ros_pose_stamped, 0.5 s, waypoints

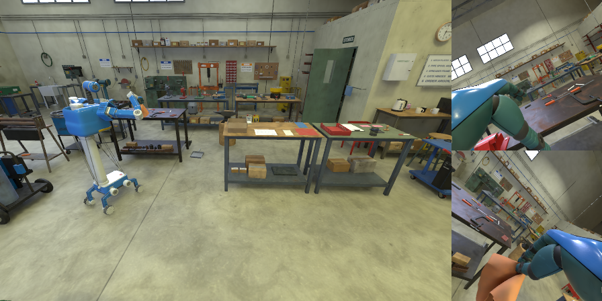R 558 -241 458, 40 4 -91, 91 8 40, 0, tips 19 38 125, 22 53 126, 8 48 124. L 597 360 382, 64 -3 -77, -71 -41 -57, 96, tips 15 12 123, 21 -106 124, 4 -106 125. Base. Camera -1273 -2358 988, 81 39 -43, 43 -90 0
right_pose: {position: {x: 0.5582, y: -0.2414, z: 0.4584}, orientation: {x: 0.662, y: 0.720, z: 0.153, w: 0.139}}
right_gripper: {position: 0.0000}
right_thumb: {thumb_x: 0.0190, thumb_y: 0.0384, thumb_z: 0.1246}
right_index: {index_x: 0.0223, index_y: 0.0525, index_z: 0.1263}
right_middle: {middle_x: 0.0076, middle_y: 0.0480, middle_z: 0.1237}
left_pose: {position: {x: 0.5972, y: 0.3603, z: 0.3819}, orientation: {x: -0.787, y: 0.515, z: -0.292, w: 0.172}}
left_gripper: {position: 0.0960}
left_thumb: {thumb_x: 0.0152, thumb_y: 0.0120, thumb_z: 0.1231}
left_index: {index_x: 0.0212, index_y: -0.1057, index_z: 0.1242}
left_middle: {middle_x: 0.0041, middle_y: -0.1062, middle_z: 0.1253}
base: {forward: 0.0000, left: 0.0000, turn_left: 0.000}

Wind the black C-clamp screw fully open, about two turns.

right_pose: {position: {x: 0.5579, y: -0.2414, z: 0.4586}, orientation: {x: 0.662, y: 0.720, z: 0.153, w: 0.140}}
right_thumb: {thumb_x: 0.0193, thumb_y: 0.0737, thumb_z: 0.1068}
right_index: {index_x: 0.0182, index_y: 0.0276, index_z: 0.1138}
right_middle: {middle_x: 0.0054, middle_y: 0.0392, middle_z: 0.1190}
left_pose: {position: {x: 0.5970, y: 0.3603, z: 0.3820}, orientation: {x: -0.787, y: 0.515, z: -0.292, w: 0.173}}
base: {forward: 0.0000, left: 0.0001, turn_left: 0.000}
